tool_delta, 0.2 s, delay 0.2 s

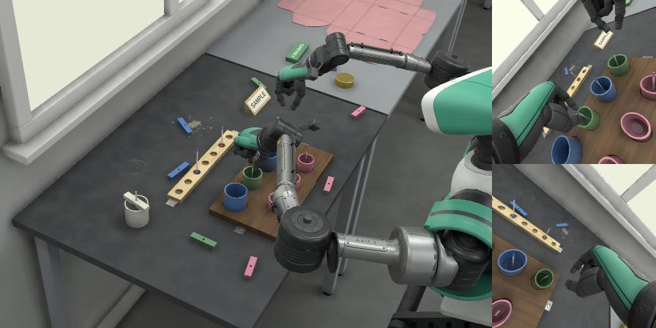R 182 1054 1501, 0 100 -1, -88 1 47, 6, tips 15 32 125, 15 62 126, 7 44 74, -10 40 66, -22 39 60. L 91 1100 1308, -6 99 9, 53 11 -84, 2, tips 15 -34 124, 16 -58 126, 7 -43 72, -10 -40 64, -22 -39 58. Base. Camera 1191, 4 65 76, 100 -7 0

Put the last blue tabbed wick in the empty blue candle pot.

R500500500500500500501t499500500i500500500m500500500r500500500l500500500 L479471459499499495505t500503500i500495500m500500502r500500502l501500502 B500500500
